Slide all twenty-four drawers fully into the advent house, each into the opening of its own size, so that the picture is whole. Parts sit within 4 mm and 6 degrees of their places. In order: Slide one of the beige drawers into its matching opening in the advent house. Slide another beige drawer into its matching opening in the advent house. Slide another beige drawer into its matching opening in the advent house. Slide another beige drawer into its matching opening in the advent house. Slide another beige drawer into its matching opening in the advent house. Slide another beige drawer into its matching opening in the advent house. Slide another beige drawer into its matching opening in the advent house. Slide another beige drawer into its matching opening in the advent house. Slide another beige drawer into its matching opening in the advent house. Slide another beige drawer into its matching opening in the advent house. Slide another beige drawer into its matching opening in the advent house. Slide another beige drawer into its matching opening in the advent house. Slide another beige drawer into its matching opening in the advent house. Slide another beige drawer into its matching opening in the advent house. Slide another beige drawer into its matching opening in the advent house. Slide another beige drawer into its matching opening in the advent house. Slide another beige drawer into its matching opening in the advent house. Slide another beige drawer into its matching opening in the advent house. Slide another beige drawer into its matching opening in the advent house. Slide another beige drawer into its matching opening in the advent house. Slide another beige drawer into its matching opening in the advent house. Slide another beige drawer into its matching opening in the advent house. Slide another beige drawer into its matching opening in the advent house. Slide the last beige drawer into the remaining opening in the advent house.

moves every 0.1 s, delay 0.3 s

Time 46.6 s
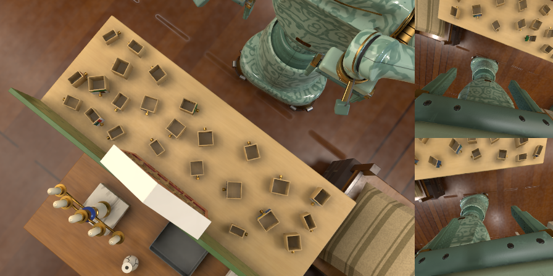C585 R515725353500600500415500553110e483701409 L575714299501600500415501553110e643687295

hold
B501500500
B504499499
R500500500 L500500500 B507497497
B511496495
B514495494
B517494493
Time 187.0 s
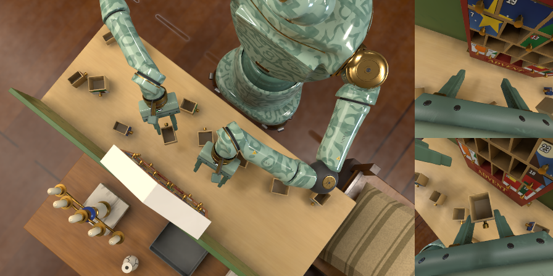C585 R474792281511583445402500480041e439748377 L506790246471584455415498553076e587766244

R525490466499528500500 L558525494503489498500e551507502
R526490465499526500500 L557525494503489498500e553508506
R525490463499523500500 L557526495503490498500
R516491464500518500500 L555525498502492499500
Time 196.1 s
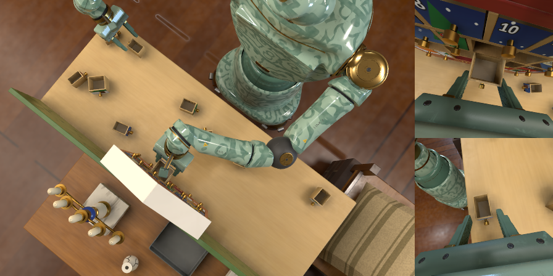C585 R437826366545583468441500419052e451750436 L470795254472590466422499562059e556764263

R501502500 L499499498
hold
L500500500
R501499500500500500460 L500500500500500500510
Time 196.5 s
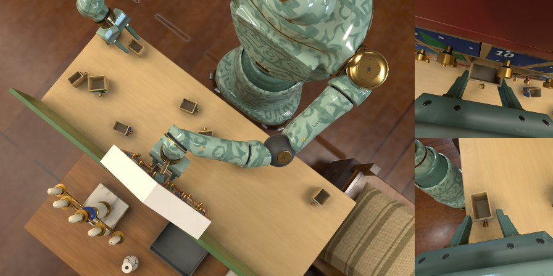C585 R437829366545583467441500419052e451750435 L468795251471590466422499562059e554763264

R501499500500500500460 L500499500500500500507
R500500500500500500460
hold
R500499500 L501500501
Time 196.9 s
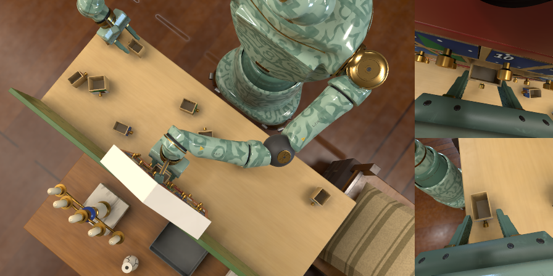C585 R438830366545583468441500419040e451750435 L468795251471590466422499562067e554763264

R500497500 L504500505
R501493500 L507500509
R501486501 L510499511497500502500
R500480501 L510498511494500504500
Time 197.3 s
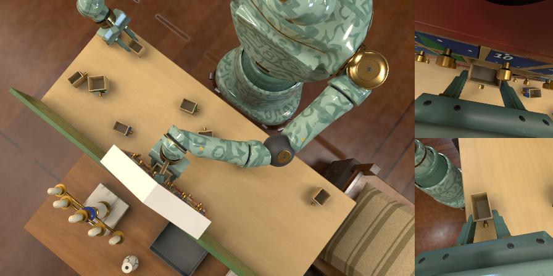C585 R437829366545583468441500419035e451750435 L468795252471590466422499562066e554763264

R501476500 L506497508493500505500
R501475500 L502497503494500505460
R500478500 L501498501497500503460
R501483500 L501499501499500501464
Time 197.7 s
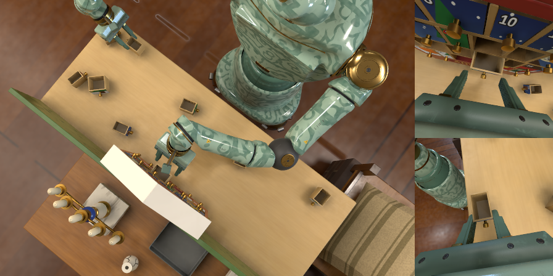C585 R438823366544583468441500419035e452749437 L472794256467586461422499562066e558766261

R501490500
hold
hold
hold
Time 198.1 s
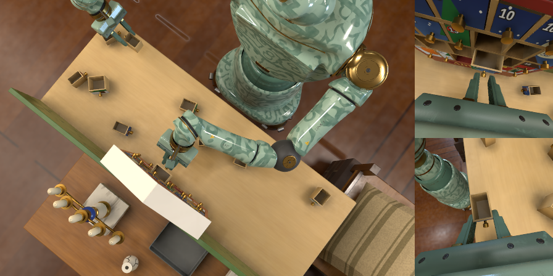C585 R438814366545583468441500419035e454748439 L472794257464583457422498562019e559768260

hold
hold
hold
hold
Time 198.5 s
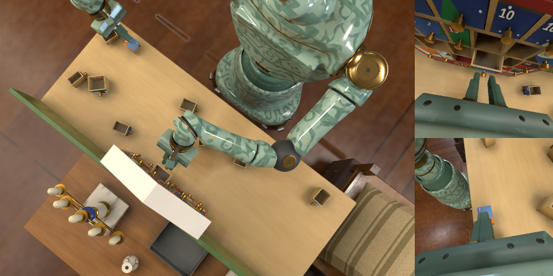C585 R438814366545583468441500419000e454748439 L472794257464583457422498562019e559768260

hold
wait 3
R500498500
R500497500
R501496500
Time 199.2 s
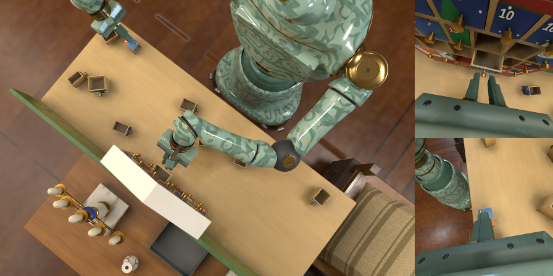C585 R438814366545583468441500419000e454748439 L472794257464583457422498562019e559768260

R501495501500500500540
R500495501500500500540
R500495500500500500540
R501496500500500500540
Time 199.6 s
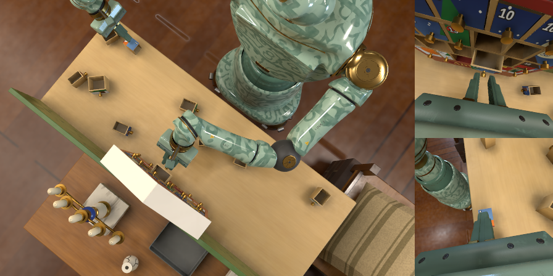C585 R438813366545583468441500419000e454747439 L472794257464583457422498562019e559768260

R501498500500500500538
hold
hold
R501496500500500500462 L496499495
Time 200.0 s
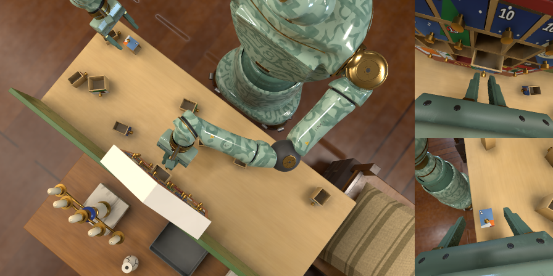C585 R438811366545583468441500419090e454747440 L472794257464583457422498562019e559768260

R501492500 L492499489
R500490500502500504500 L490499486
R501489500505500508500 L490500487
R503494499510500512500 L492499489
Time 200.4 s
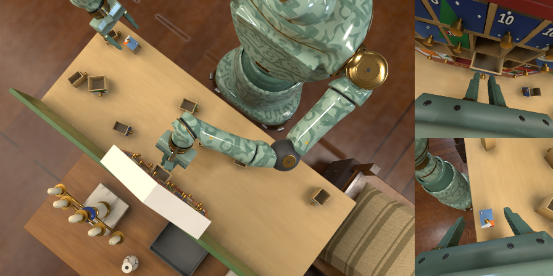C585 R438810366545583468441500419053e454747440 L470794254465583457422499562019e558767261

R505500497513501517500 L494499492
R504504496514501520500 L497499496
R503506498515501521500 L500499500
R502506499516501520500 L505500506
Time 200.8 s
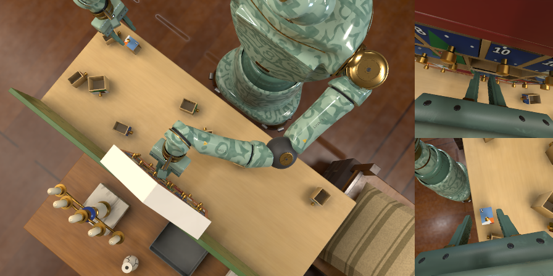C585 R438807366532592477441501419052e455746440 L466794249465583457422499562019e557765262

R501506499516501520500 L512500515500501500540
R500505500515501520500 L520500528500506500500
R500505501516501520500 L526501540500512500500
R501506501516501521500 L528502547500520500500
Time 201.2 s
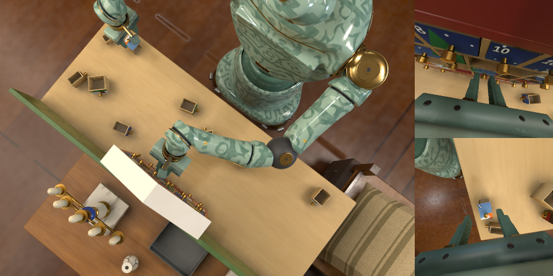C585 R439810365501600500440501420052e451747436 L467794251464583457422498562019e557765262

R500506500516501521500 L526504548500527499500
R500505500516502520500 L525504547500531499500
R501505499515501519500e487504456 L524503546500534499500
R501506499513501516500e489496459 L523505546501535499500
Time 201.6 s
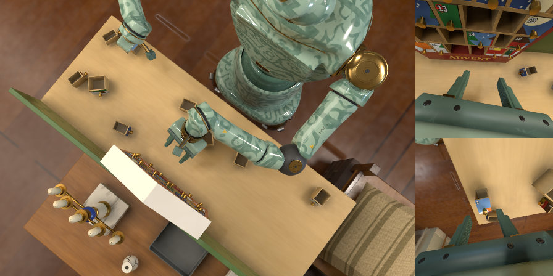C585 R439813365467590527439501421052e443754420 L479794271453582469443499582059e567774256

R499506500510501513500e493494464 L523508546501534499500
R498506501506501507500e496496480 L521514546500533499500
R499506501502500502500e499498491 L517522544500532499500
Re500500497 L507534533501528499500
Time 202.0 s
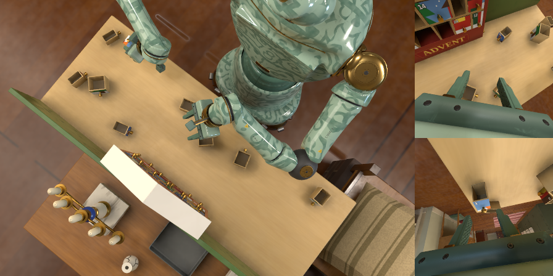C585 R439815364447573543438501422052e438754402 L490797291444582496491499600059e576780254

R501500500500500500500 L498542522501523500500
L496536512501515500500
L499524505500507500500
L500511501
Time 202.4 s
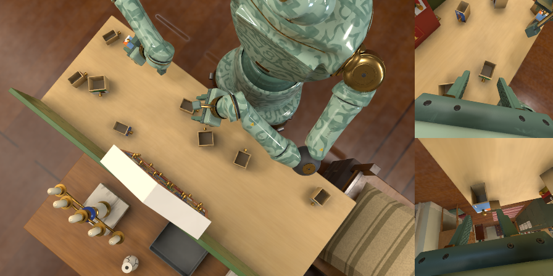C585 R438817364445571544438501422052e438753400 L493810305447582519533499595059e581792259

hold
L500499500500500500500
hold
R500501501 L500500501
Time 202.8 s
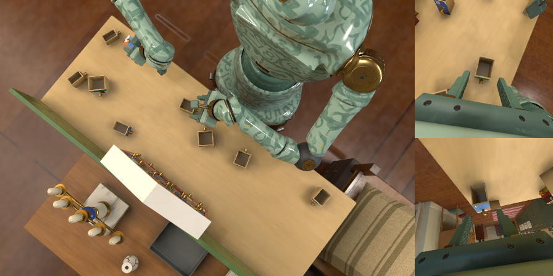C585 R439817364445571544438501422052e438753400 L493817306448582523538499592059e582795261

R499504502 L499504501
R498508503 L498508501
R497513503501500500500e500503499 L497512502
R497516504 L496515502
R497517503 L497516502
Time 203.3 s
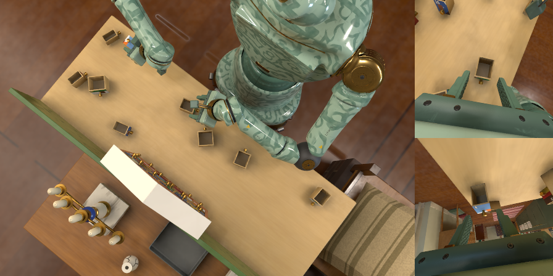C585 R438818365445571545438501422052e438754400 L492818307448582523539499592059e582796261

R497517503 L498515502500500500500
R498514502 L499512502
R499509502 L499508501
R499505501 L499504500
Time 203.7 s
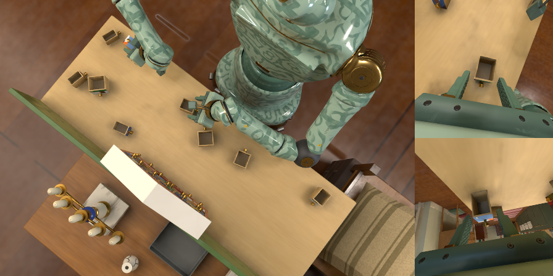C585 R437825366445570546438502422052e439757400 L491824307448582523539499592059e583799264

L500502500
hold
R501500500
R500500500500500500460 L500500501500500500460
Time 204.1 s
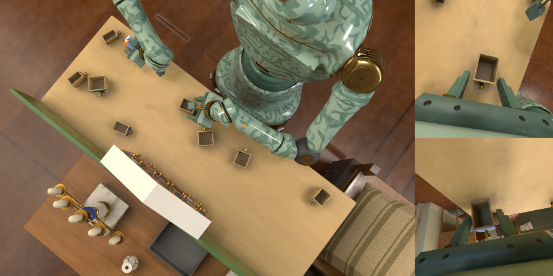C585 R436830367445570545438502422052e439760401 L490828308448583523539499592059e583800265

R500500500500500500460 L500500501500500500460
R500499500500500500462 L500499500500500500460
L500499500500500500490
L500499500500500500490
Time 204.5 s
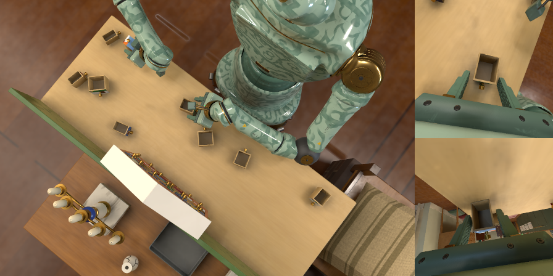C585 R436830367445570545438502422035e439760401 L490829308448583523539499592042e583801265

R501497501 L501497500500500500490
R501493501 L501493500
R500486500 L500486500
R500480500 L500480501
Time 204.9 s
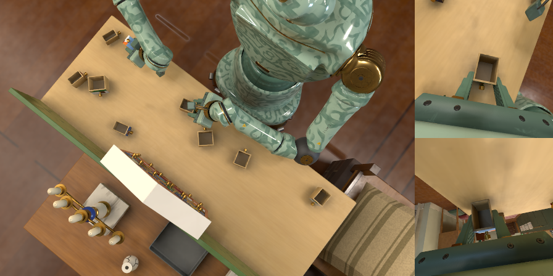C585 R436830367445570545438502422035e439760401 L490828308448583523539499592041e583800265

R500476501500500501500 L500476501
R500475501 L500475500
R500478501 L500478500
R500483500e499485500 L500483500
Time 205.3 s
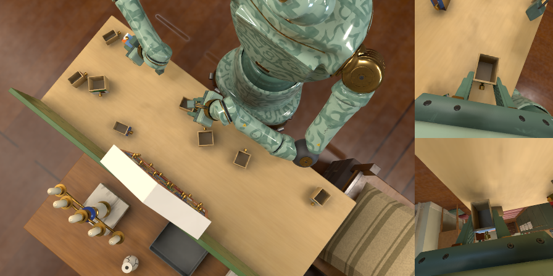C585 R436823367445571545438502422035e439757402 L490822308448583523539499592041e582798264

R500491500e499489498 L500491500
R500496500
L501499500
hold
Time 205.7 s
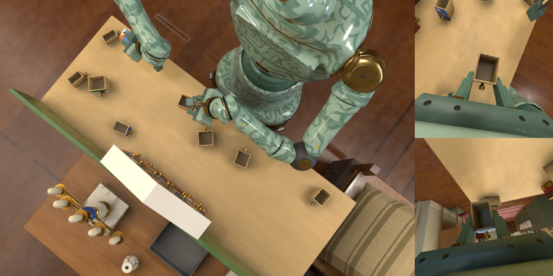C585 R436814367445570545438502422035e438749403 L490813308449583523539499592041e578792261

R501499500 L500498500
R501493500499500499500 L500491499500499500500
R501488500497500497500 L500483495500497500500
R501490501490500487500 L499478479500488500500
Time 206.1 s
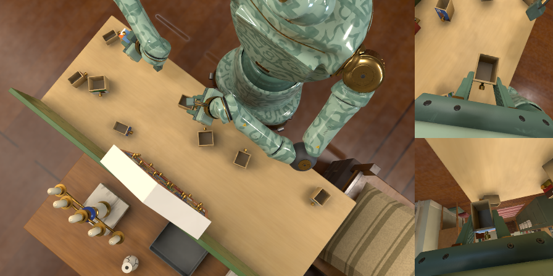C585 R436814367445570545438502422035e438749403 L490813308449583523539499592041e578792260

R500494500483500477500 L499477461500478500500
R499498500478501471500 L499479454500470500500e505485488
R498501498474500469500 L499482452500464501500
R499503497472500468500 L500484452499462501500
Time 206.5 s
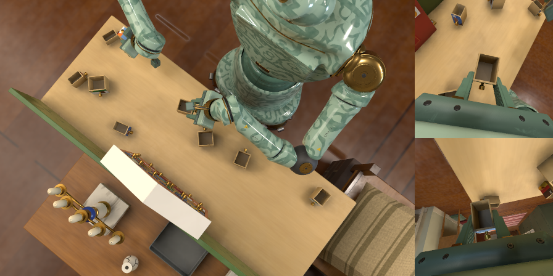C585 R436810367460585534438503422035e442749416 L490804298445583513521498598041e578786256

R500504497473500468500 L501487453499462500500
R501504496472500467500 L501489450499461500500
R501503496473500468500 L501491450499463500500
R500504497475500469500 L498493450499467500500
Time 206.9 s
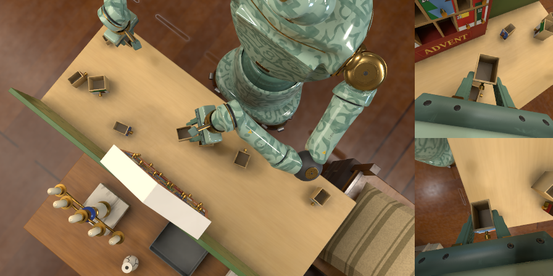C585 R436812366507600497438502421035e451748436 L489797277447583482466498594041e578778252

R500505498478500473500 L493494452500474501500
R500506499485501482500 L489496464500484501500
R501507499492501490500 L489498479
R502505500496500496500 L494500491499499500500
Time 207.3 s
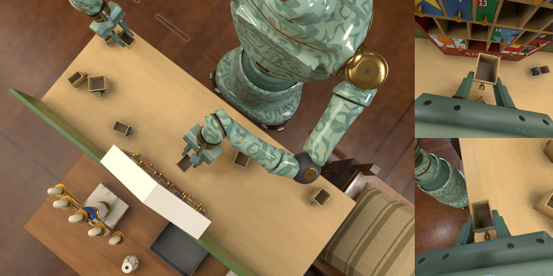C585 R436814364549578462439500421035e453749438 L488795255462583459425498566041e574771251

L498500497
L500500500
hold
hold
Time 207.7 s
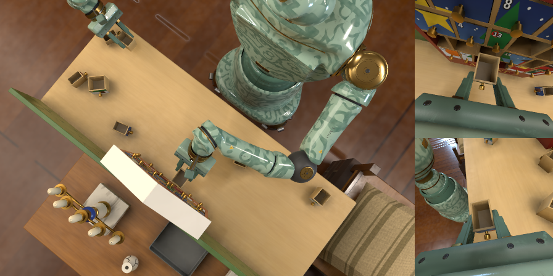C585 R436816364556570456438500422035e452749436 L484794249464583457422499562041e571770252

hold
R500505500 L498500497501500499500
R500512500501500501500 L495500494502500499500
R500519500 L494499493
R500522500501500501500 L494499492
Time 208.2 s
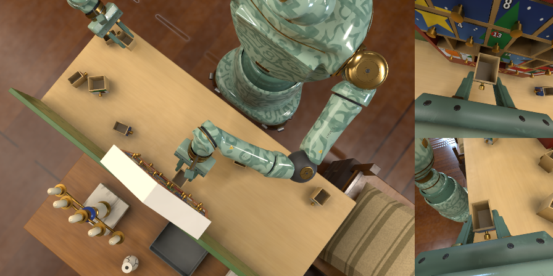C585 R436817364556570456438500421035e451750436 L484795249465583457422499562041e571770252

R500522500 L493499490
R500520500 L492499489
R500515500 L492499490
R501509501 L493499492
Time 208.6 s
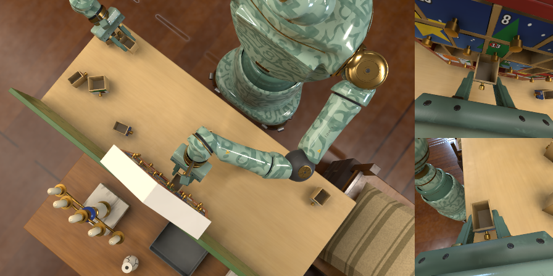C585 R436826364555572457438500421035e449751432 L481795245465584458422498562041e569769253

R501505501 L496499494
R500503500500500500512 L499499497500500500510
L500500499500500500507
hold
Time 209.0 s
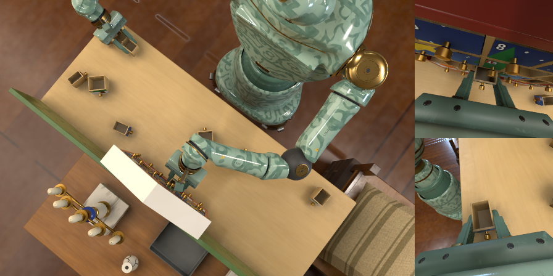C585 R436831364555571457438500421035e448753431 L478794241465584458422498562041e567768254

hold
R501498501 L501499501
R501497501 L504499505
R500494500 L507500509
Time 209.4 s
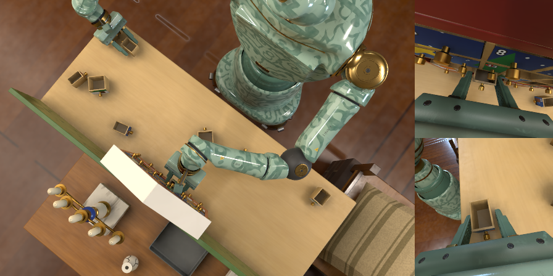C585 R436832364555572457438500421047e448753430 L478795241465584458422498562048e567768254

R500487500 L510500511
R501482500 L510500512
R501477501 L506499508
R500474501 L503499503500500500470
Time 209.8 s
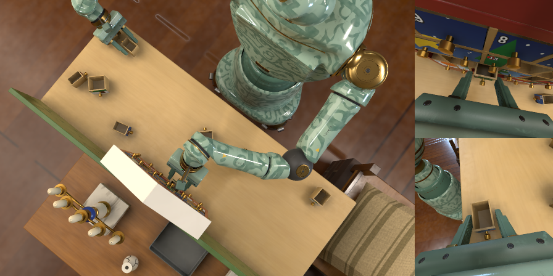C585 R436829364555572457438500421047e449752432 L480795244465584458422498562048e569769253

R500477500 L501500502
R501483500 L501500501
R501490500 L501499501
hold
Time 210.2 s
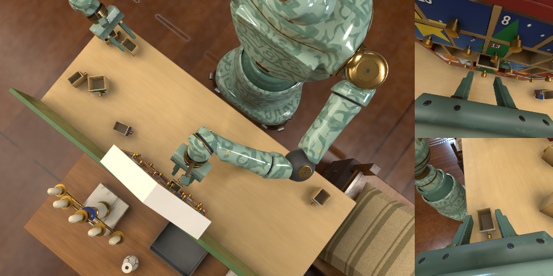C585 R436820364555572457438500422047e451750435 L482794246465584458422498562027e570770253

hold
hold
hold
hold
R500497500500500500505 L497500496
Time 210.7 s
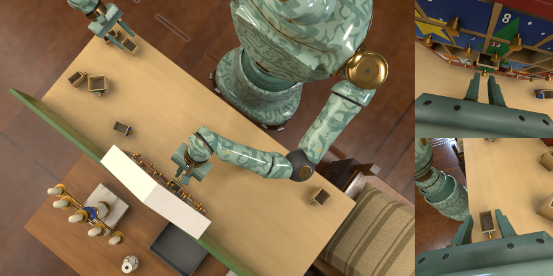C585 R436816364555572457438500421047e452749436 L482794246465584458422498562018e570770253

R500493500 L493500491
R499488501501500501500 L491499488
R497485504502500503500 L491499488
R491493508504500506500 L493499491
R485503512506500508500 L495499493
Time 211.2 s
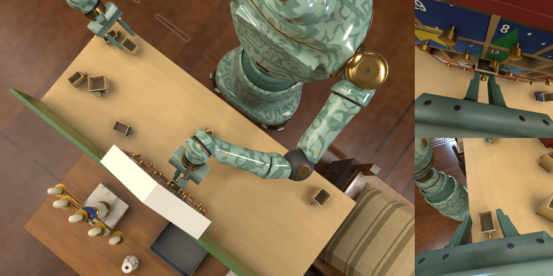C585 R436814364555572457438500421052e452749436 L480795243465584458422498562018e569769253

R487512510506500508500
R493515506505500506500
R497513503 L503500504
R499508501501500501500 L508500510500501500540
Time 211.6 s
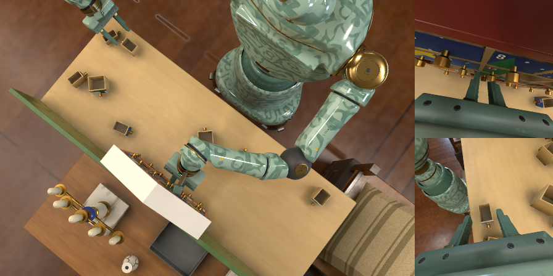C585 R431813368548580462438500421052e453748438 L477794240465584458422498562018e567768254

R501503501 L513500517499507498540
L516500521497513496535
R501500500 L513501520496520494500
L508503517495526492500
